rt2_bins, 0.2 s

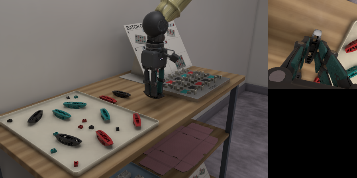R 598 -226 78, 0 0 -100, 10 99 0, 23. Base. Camera 157 535 411, 53 -77 -35, -82 -57 -1

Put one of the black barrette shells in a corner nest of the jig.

0 139 93 136 128 128 128 255 128 128 128
